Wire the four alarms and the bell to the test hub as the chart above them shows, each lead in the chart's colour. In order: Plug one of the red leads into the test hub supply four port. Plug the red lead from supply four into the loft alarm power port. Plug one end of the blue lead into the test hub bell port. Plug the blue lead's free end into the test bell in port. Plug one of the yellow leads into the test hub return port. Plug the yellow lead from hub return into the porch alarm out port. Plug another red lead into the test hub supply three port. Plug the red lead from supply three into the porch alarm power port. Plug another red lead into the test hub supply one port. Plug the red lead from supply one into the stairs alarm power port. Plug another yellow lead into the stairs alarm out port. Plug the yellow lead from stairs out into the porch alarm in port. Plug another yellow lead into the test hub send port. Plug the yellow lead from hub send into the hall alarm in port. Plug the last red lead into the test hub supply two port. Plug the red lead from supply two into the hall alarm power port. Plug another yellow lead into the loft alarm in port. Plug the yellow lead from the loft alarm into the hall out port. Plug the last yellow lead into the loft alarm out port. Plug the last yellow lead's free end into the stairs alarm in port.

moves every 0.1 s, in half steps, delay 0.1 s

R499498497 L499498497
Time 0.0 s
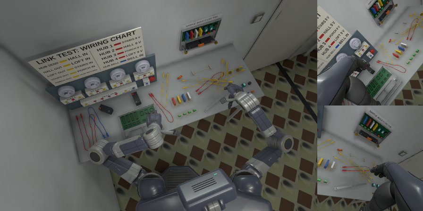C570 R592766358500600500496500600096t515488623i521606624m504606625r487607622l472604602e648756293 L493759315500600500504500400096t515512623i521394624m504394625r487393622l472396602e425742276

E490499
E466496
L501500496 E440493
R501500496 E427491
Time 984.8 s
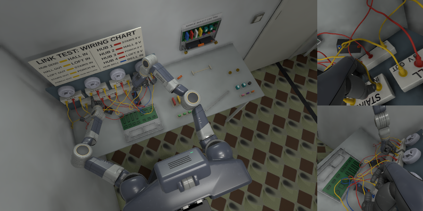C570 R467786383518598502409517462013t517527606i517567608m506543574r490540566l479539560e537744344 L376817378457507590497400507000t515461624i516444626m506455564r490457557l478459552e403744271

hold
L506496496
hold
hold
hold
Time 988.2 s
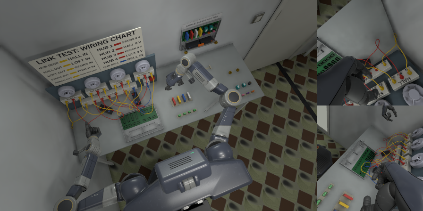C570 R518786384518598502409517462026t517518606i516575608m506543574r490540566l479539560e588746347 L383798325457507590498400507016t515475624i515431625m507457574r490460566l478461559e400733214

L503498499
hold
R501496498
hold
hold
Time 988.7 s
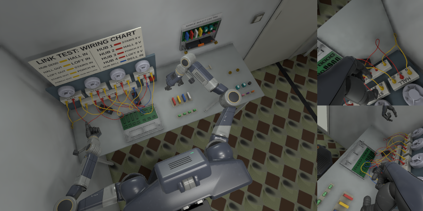C570 R518786384518598502409517462026t517518606i516575608m506543574r490540566l479539560e588745347 L383798325457507590497400507016t515475624i515431625m507457574r490460566l478461559e400733214

R501500498
hold
hold
hold
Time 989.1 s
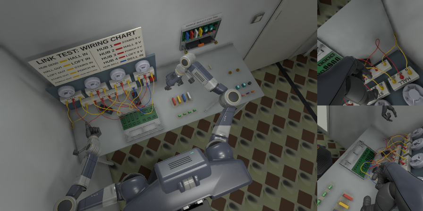C570 R518786384518598502409517462026t517518606i516575608m506543574r490540566l479539560e588745347 L383798325457507590497400507016t515475624i515431625m507457574r490460566l478461559e400733214

hold
hold
hold
hold
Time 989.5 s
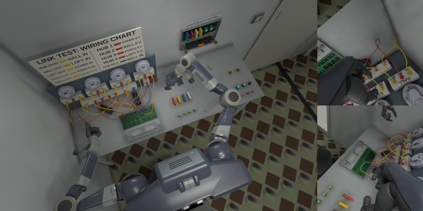C570 R518786384518598502409517462026t517518606i516575608m506543574r490540566l479539560e588745347 L383798325457507590497400507016t515475624i515431625m507457574r490460566l478461559e400733214

done
